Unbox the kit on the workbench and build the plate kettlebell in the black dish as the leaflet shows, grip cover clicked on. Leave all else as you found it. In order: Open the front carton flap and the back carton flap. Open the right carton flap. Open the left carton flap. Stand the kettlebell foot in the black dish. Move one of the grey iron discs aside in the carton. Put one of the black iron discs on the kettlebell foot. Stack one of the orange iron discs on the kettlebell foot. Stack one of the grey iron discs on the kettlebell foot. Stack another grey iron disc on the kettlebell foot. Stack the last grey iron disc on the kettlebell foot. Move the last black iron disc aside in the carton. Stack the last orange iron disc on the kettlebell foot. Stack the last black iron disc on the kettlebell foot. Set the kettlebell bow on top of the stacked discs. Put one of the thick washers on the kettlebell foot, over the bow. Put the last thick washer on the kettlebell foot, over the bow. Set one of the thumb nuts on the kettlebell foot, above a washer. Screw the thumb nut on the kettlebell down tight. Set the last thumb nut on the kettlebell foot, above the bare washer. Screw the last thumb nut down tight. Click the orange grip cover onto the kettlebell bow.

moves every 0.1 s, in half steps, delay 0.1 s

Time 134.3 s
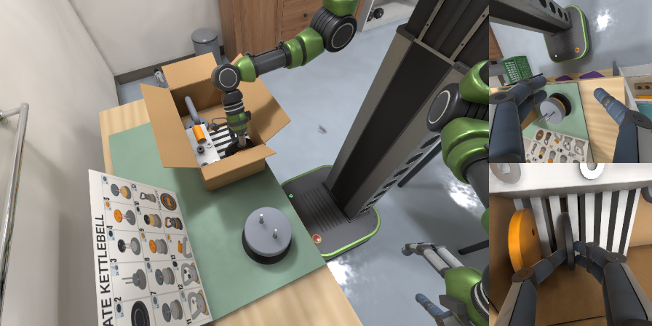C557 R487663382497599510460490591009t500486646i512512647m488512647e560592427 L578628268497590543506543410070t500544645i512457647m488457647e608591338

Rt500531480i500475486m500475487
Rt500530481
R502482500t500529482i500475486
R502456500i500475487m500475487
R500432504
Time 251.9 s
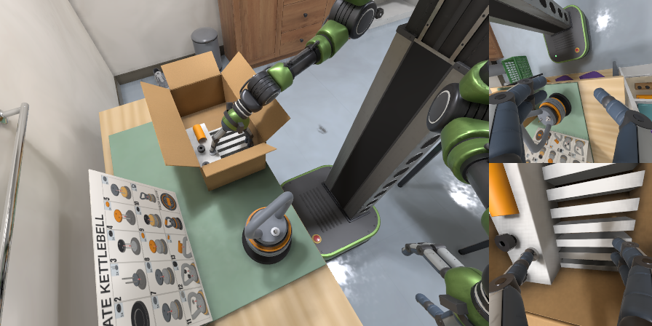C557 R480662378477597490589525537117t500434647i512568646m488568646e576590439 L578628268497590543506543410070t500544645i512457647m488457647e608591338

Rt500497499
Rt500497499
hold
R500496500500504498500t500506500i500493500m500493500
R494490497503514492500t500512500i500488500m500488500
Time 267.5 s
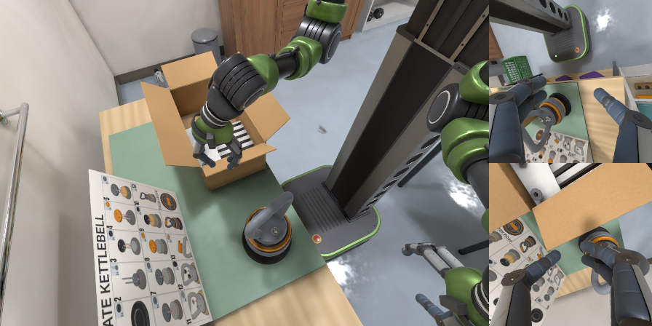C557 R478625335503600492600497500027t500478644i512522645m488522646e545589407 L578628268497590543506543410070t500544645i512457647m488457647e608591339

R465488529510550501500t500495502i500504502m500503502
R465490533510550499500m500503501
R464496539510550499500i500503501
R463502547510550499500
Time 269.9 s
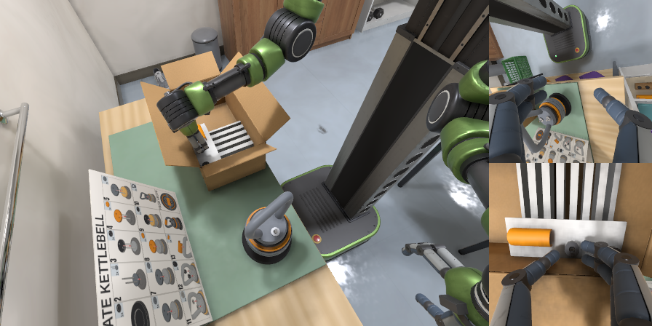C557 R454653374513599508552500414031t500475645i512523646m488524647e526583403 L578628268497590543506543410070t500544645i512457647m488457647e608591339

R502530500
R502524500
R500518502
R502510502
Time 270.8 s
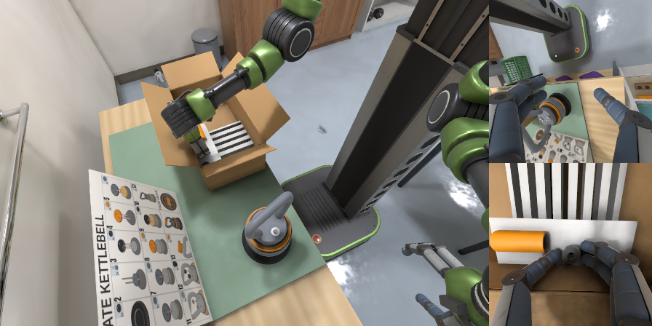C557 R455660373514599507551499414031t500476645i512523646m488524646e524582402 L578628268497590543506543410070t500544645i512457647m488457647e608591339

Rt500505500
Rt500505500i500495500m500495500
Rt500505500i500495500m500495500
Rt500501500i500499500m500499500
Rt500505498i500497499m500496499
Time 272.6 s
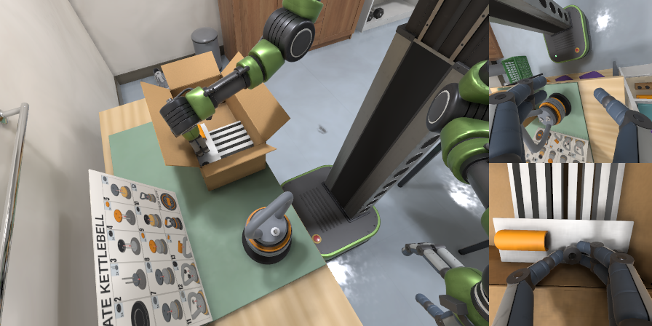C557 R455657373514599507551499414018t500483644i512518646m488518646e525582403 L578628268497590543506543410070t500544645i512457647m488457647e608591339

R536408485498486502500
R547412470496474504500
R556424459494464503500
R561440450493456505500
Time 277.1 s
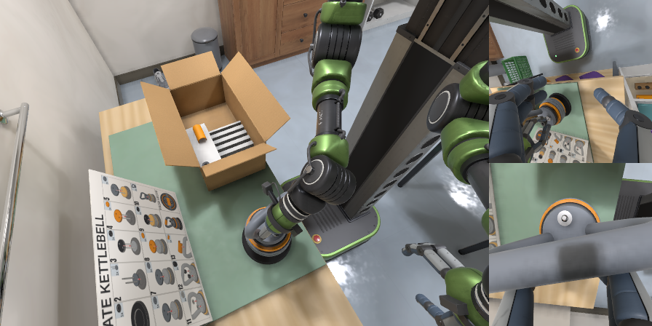C557 R513651300490599512583502556018t500482645i512517646m488517646e551583387 L578628268497590543506543410070t500544645i512457647m488457647e608591339

hold
hold
R502502504t500506498i500495498m500495498
R503502506t500501500i500500501m500500501
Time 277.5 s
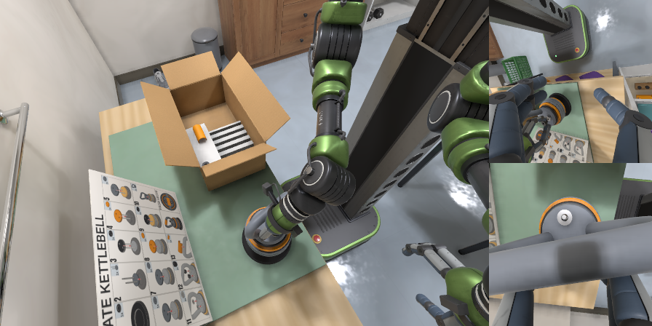C557 R513652300490599511583502556018t500482645i512517646m488517646e551583387 L578628268497590543506543410070t500544645i512457647m488457647e608591339

R507502507t500498500i500501500m500501500
R509502509t500497500i500502500m500503500
R511500507502502502500t500496499i500503499m500504499
R516500506502504504500t500493500i500509500m500508500
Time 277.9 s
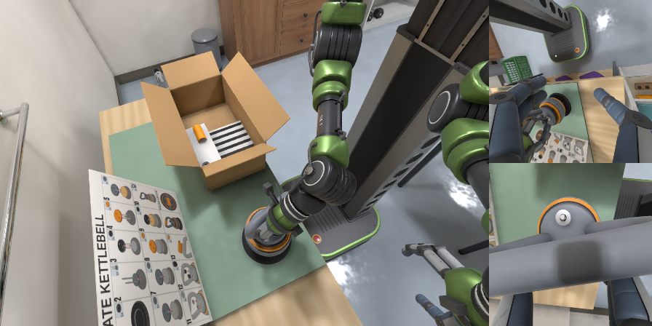C557 R514652301490599512583502556022t500479645i512518647m488519646e551583388 L578628268497590543506543410070t500544645i512457647m488457647e608591339

R518500504504506504500t500483500i500516500m500516501
R518502504504508504500t500473499i500523500m500522501
R516502506504508504500t500474499i500523500m500523500
R516502504503508506500t500486500
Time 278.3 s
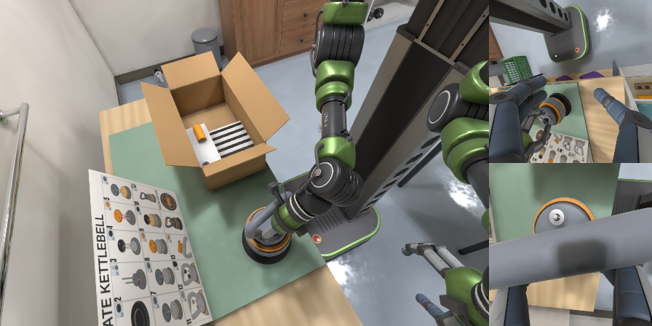C557 R516652301488598514584503554055t500462645i512534647m488534647e552583387 L578628268497590543506543410070t500544645i512457647m488457647e608591339

R518502506503506506500t500496501
R518500506503506506500
R518500506504506504500
R516500504504506504500
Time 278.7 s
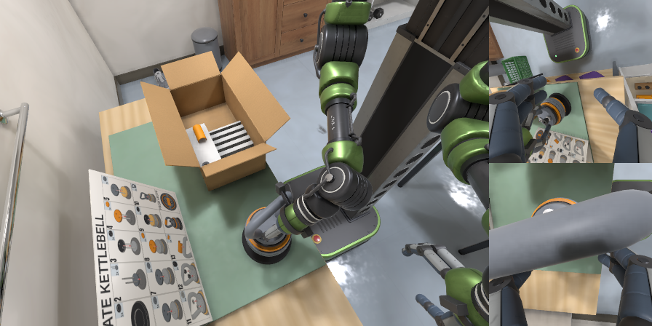C557 R519653302485598516586505550083t500448646i512549647m488549646e554582386 L578628268497590543506543410070t500544645i512457647m488457647e608591339

R512500503
hold
R504498502500502500500
R502498502
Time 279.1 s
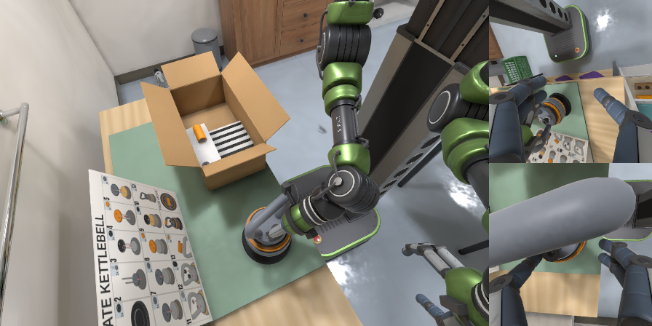C557 R521653302484597518587506548083t500449646i512549647m488549646e554582385 L578628268497590543506543410070t500544645i512457647m488457647e608591339

hold
hold
R502500504500500502500
R501500510502500502500
R503500514504500504500
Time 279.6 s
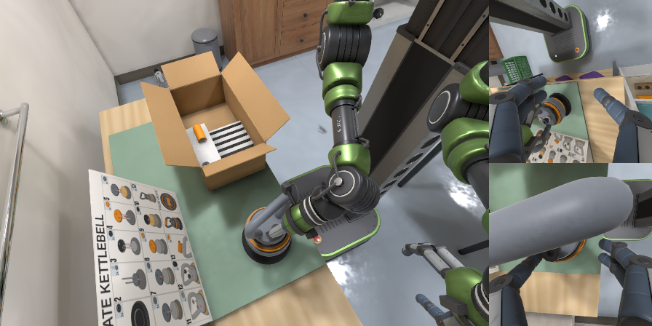C557 R521653302484597518588506548083t500449646i512549647m488549646e554582385 L578628268497590543506543410070t500544645i512457647m488457647e608591339

R502500516506500505500
R504500517506500505500
R504500518506500505500
R504500518506502505500t500502500
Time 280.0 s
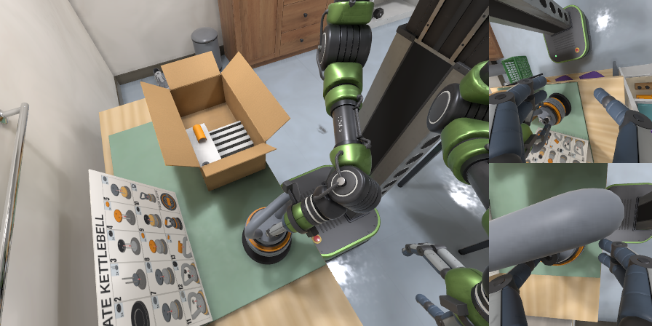C557 R521653304482596520588507548085t500447646i512549647m488549646e555582385 L578628268497590543506543410070t500544645i512457647m488457647e608591339

R504500518506502505500
R506500519506502505500t500505500
R506500519506500505500
R508500521t500507500
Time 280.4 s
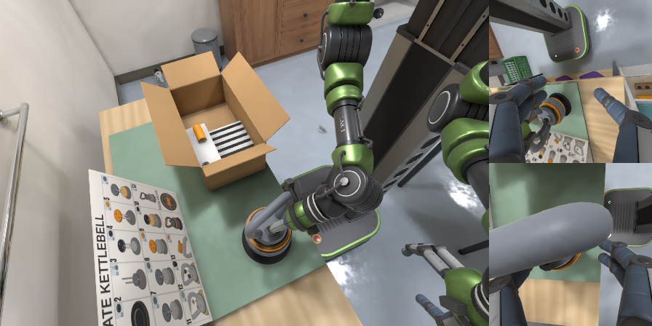C557 R521653306479595523588507548087t500445645i512549647m488549646e556583386 L578628268497590543506543410070t500544645i512457647m488457647e608591339

R508500519504500502500t500508500
R512500517t500509500
R515500514500500500500t500509500
R517500512
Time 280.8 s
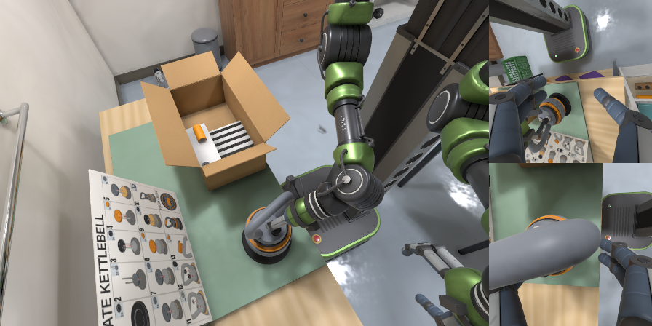C557 R521653309478594526588508547086t500446645i512549647m488549646e556583387 L577628268497590543506543410070t500544645i512457647m488457647e608591339

R517498510498498498500t500508501
R519498508498498498500
R520498504496498498500t500506501
R518500502494498495500
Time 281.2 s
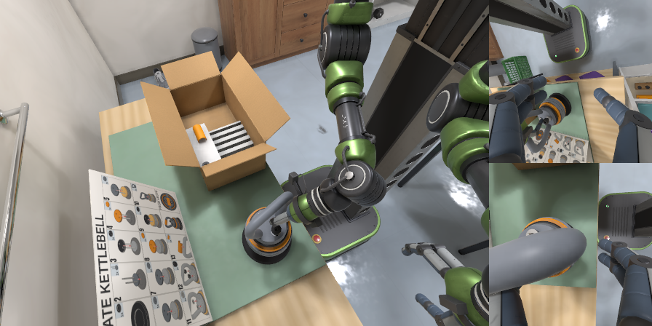C557 R523653311478594525588508547081t500452645i512549647m488549646e557584389 L578628268497590543506543410070t500544645i512457647m488457647e608591339

R516500498494498495500t500502500
R516498498495498493500t500499500
R516498498495498493500t500497500
R514498497493500493500t500495500
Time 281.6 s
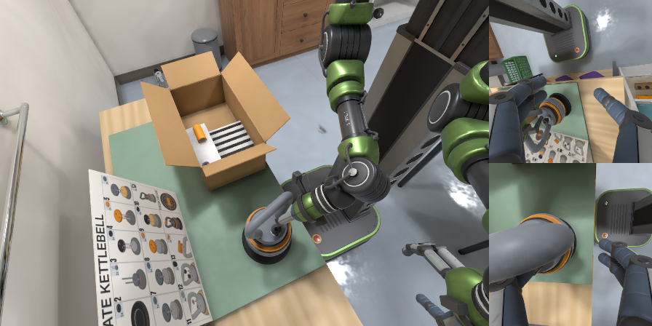C557 R526653310480595522588507547077t500456646i512549647m488549646e557585391 L578628268497590543506543410070t500544645i512457647m488457647e608591338

R511498495492500495500t500495500
R509498491493500493500t500495500
R507496489493498493500t500495500
R507496487493498493500t500494500
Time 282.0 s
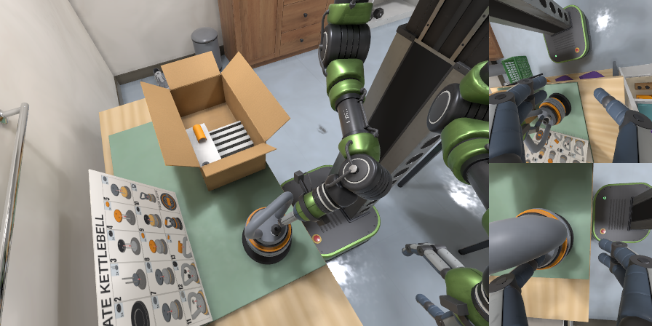C557 R528653309484597519588506547079t500453646i512549647m488549646e557585392 L578628268497590543506543410070t500544645i512457647m488457647e608591338

R505498486493498493500
R501498486492500495500t500493499
R497498486492500495500t500493499
R493498485492500495500t500492499
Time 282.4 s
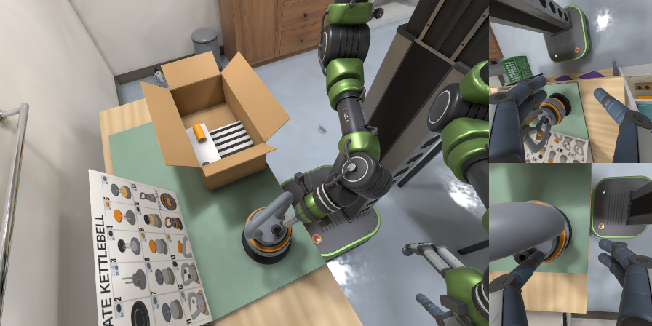C557 R530653307487598515588504547080t500452646i512549647m488549646e557585392 L578628268497590543506543410070t500544645i512457647m488457647e608591338

R491498485494500495500
R489498485494500495500t500490499
R487498487t500488499
R483498490t500487498
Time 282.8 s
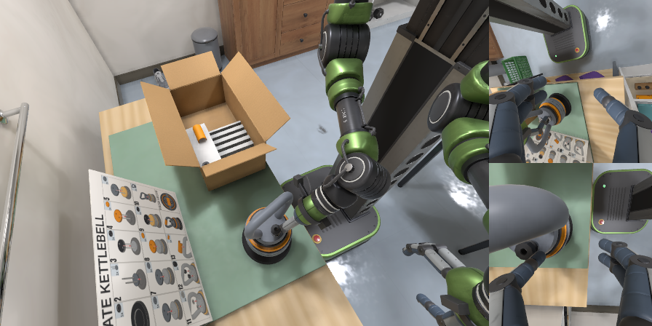C557 R530653305490599512588504547078t500454646i512549647m488549646e557585392 L578628268497590543506543410070t500544645i512457647m488457647e608591338

R480500494t500487498
R478500496t500487498
R478498500502502502500
R480498504504502504500t500490499
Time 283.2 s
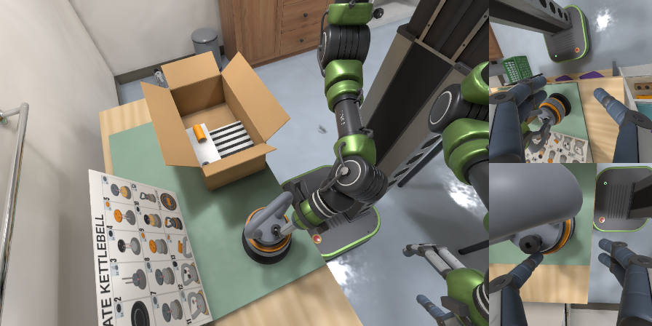C557 R528653302491599510588503548084t500449645i512549647m488549646e556585390 L578628268497590543506543410070t500544645i512457647m488457647e608591339

R479498506505502507500t500494499
R483498506505502507500t500498500
R485500507507502507500t500502500
R489500507507502507500t500504501
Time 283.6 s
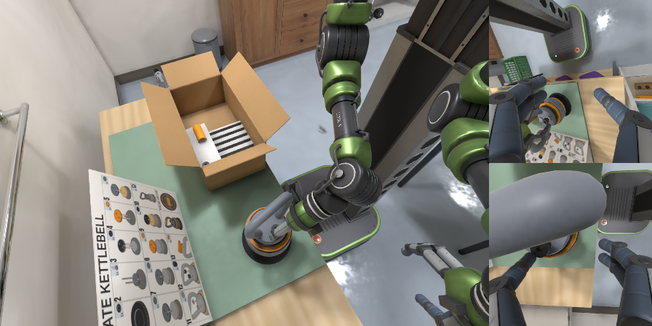C557 R524653302489599513588504548093t500439644i512549647m488549646e555584388 L577628268497590543506543410070t500544645i512457647m488457647e608591339

R489500509509500509500t500506501
R491500511509500509500t500507501
R491502513509500509500t500507501
R494502516507500507500t500507501
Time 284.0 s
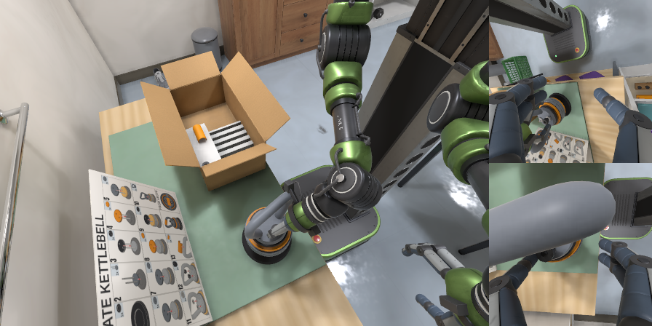C557 R522653303485597517588505548089t500443645i512549647m488549646e555583386 L578628268497590543506543410070t500544645i512457647m488457647e608591339

R496502518507502507500t500507501
R500502520507502507500t500507501
R502500520507502507500t500507501
R504500518506500505500t500508501
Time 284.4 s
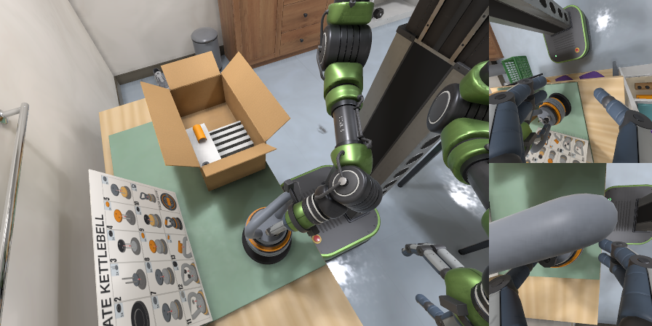C557 R521654305481596522588507548087t500445645i512549647m488549646e555582386 L578628268497590543506543410070t500544645i512457647m488457647e608591339

R506500519506500503500t500509500
R508500519504500502500t500510500
R510500519
R512500517502500502500t500510500
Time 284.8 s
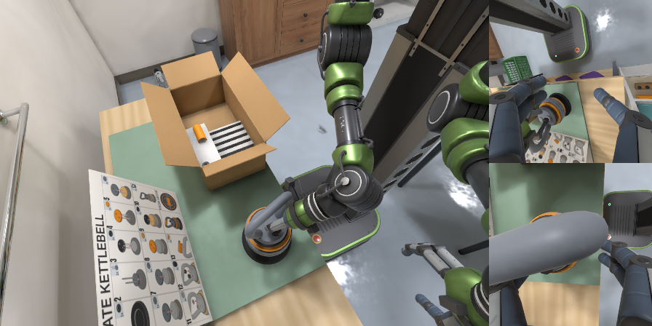C557 R521654308478594525588508548086t500446645i512549647m488549646e556583386 L577628268497590543506543410070t500544645i512457647m488457647e608591339

R515500515t500509501
R517500510500498500500t500509501
R519500508498498498500
R520500506496498496500t500504500
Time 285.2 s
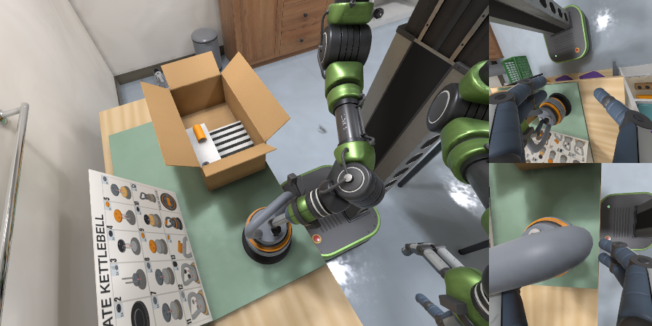C557 R522654310477594526588508547080t500452646i512549647m488549646e556584388 L578628268497590543506543410070t500544645i512457647m488457647e608591339

R520500504496498496500t500502500
R518500504496498496500t500500501
R516498500494498495500t500498500
R514498497493498493500t500497500
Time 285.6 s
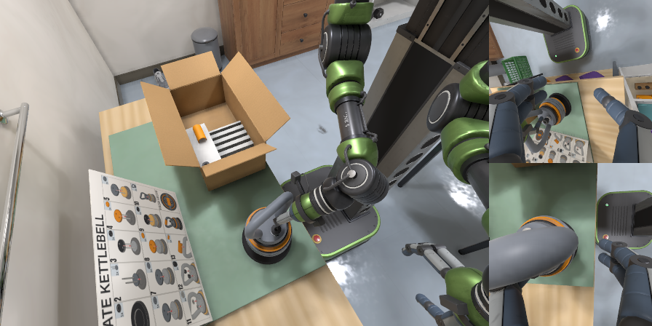C557 R525654311479595524588508547077t500455646i512549647m488549646e557585390 L578628268497590543506543410070t500544645i512457647m488457647e608591339

R515498495493500493500t500496499
R513498493493500493500t500495499
R513498493493500493500t500495499
R511498491493498493500t500495500
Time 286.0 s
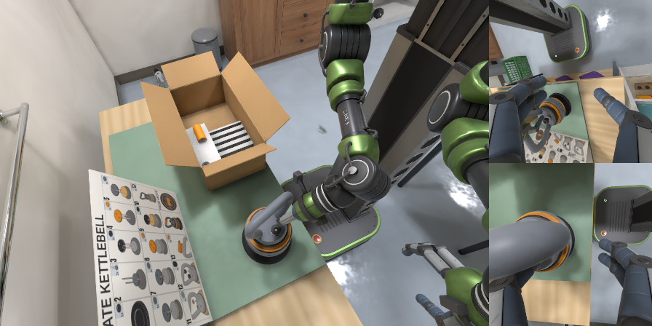C557 R527654310482596520588506547079t500453646i512549647m488549646e557585392 L578628268497590543506543410070t500544645i512457647m488457647e608591338

R509496487493498493500t500494500
R506496484493498493500
R502496484493498493500t500494499
R500496484493500493500t500493499
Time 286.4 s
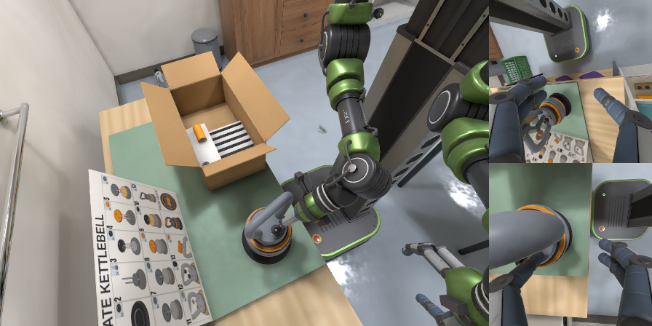C557 R529654309486598517588505547080t500452646i512549647m488549646e557585392 L578628268497590543506543410070t500544645i512457647m488457647e608591338

R497498486492500495500
R495498485492500495500t500491499
R491498487
R489498487494498497500t500489499
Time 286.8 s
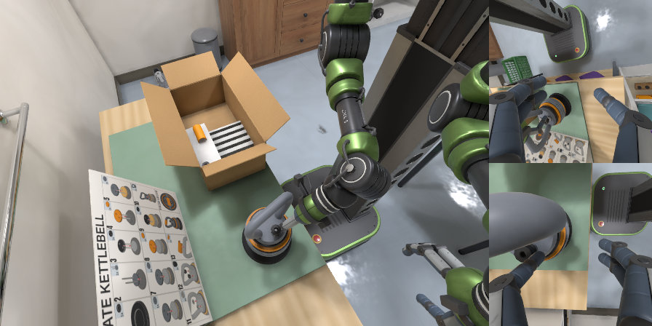C557 R530653306489599513588504547079t500453645i512549647m488549646e557585392 L578628268497590543506543410070t500544645i512457647m488457647e608591338

R485498486496500498500
R483498488t500487499
R481498492500500500500t500486499
R478500498
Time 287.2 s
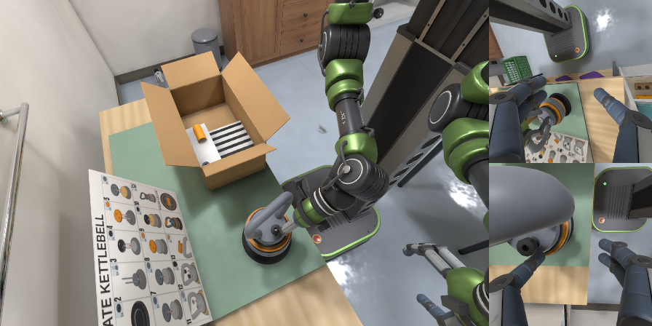C557 R529653303491599511588503547080t500452645i512549647m488549646e556585391 L578628268497590543506543410070t500544645i512457647m488457647e608591338

R478500500502502502500t500488499
R480500502504502504500t500491499
R481500506505502507500t500495499
R485500507505502507500t500499500
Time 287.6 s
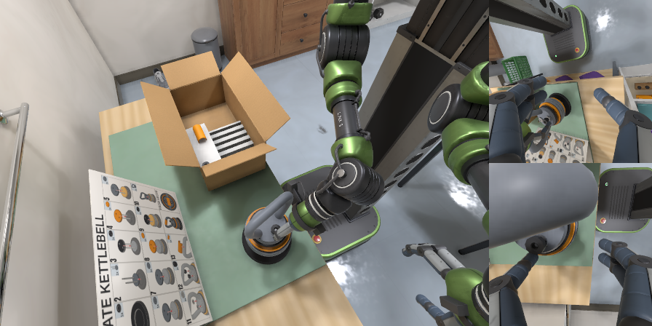C557 R526654302490599511588503548091t500441645i512549647m488549646e555584389 L578628268497590543506543410070t500544645i512457647m488457647e608591339

R487500507507502507500t500503500
R487500507507502507500t500505501
R489498507507502507500t500506501
R491500511507500507500t500507501
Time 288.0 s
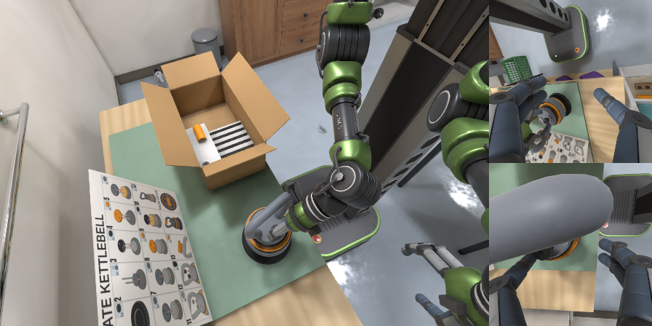C557 R523654303487598515588505547091t500441645i512549647m488549646e555583387 L578628268497590543506543410070t500544645i512457647m488457647e608591339

R493500513509500507500t500507500
R494500518509500509500t500507500
R496500520509500509500t500507500
R500500520507500507500t500507500
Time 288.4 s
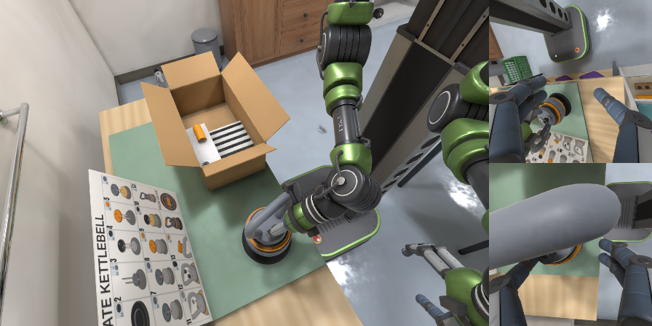C557 R521654304483596520588506548087t500445645i512549647m488549646e555582386 L578628268497590543506543410070t500544645i512457647m488457647e608591339

R502500520505502507500t500508501
R506500519506502505500t500508501
R508500519506500505500t500509501
R508500517
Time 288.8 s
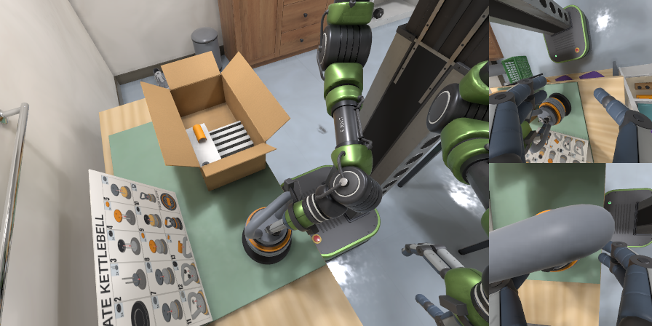C557 R521654307479595524588507548086t500446645i512549647m488549646e556583386 L578628268497590543506543410070t500544645i512457647m488457647e608591339

R512500517t500510501
R515500515
R517500514t500510500
R517500512
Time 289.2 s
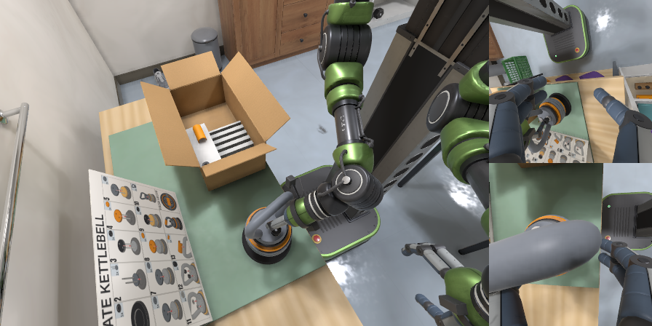C557 R521654309478594526588508547085t500448645i512549647m488549646e556583387 L577628268497590543506543410070t500544645i512457647m488457647e608591339

R517500508498498498500
R518500504496498498500
R518500502494498495500t500502501
R518500500494498495500t500500501
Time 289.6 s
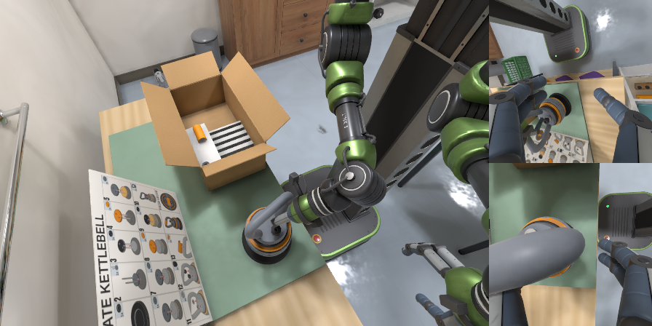C557 R524654311478594525588508547077t500455645i512549647m488549646e557584389 L578628268497590543506543410070t500544645i512457647m488457647e608591339

R518498500495498493500t500498500
R518498498495500493500t500497500
R517498496493500493500t500496500
R513498493493500493500t500495500
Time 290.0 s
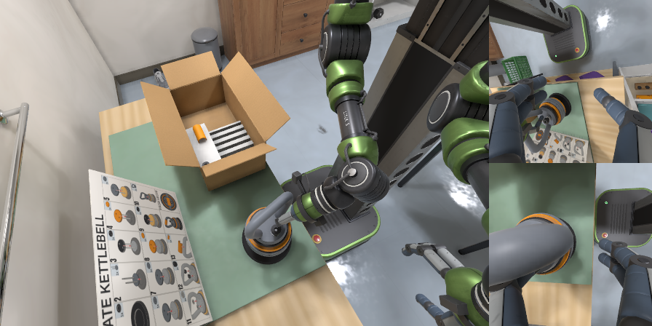C557 R526654311481596522588507547078t500454646i512549647m488549646e557585391 L578628268497590543506543410070t500544645i512457647m488457647e608591338

R511498491493498493500t500495500
R509498491493498493500t500495499
R509496489493498493500t500494499
R505496486493500493500t500494499
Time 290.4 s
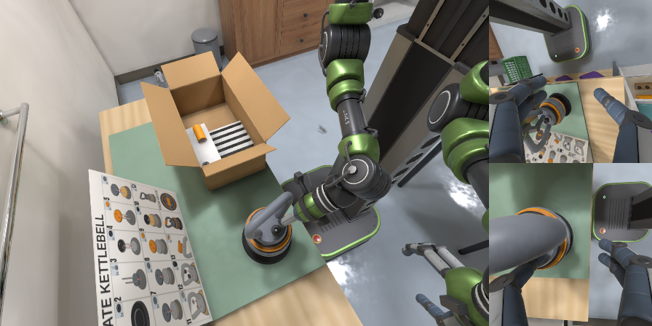C557 R528654309484597518588505547080t500452646i512549647m488549646e557585392 L578628268497590543506543410070t500544645i512457647m488457647e608591338

R502496484492500495500t500494499
R500496484492500495500t500493499
R497498486492498495500
R495496485492498495500t500491500
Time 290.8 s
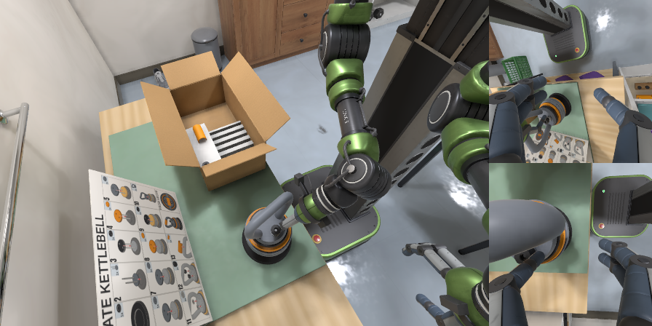C557 R530654307487598515588504547080t500452645i512549647m488549646e557585392 L578628268497590543506543410070t500544645i512457647m488457647e608591338

R491498485494498495500
R487498487t500490499
R485500488496500498500t500488499
R483500490t500487499
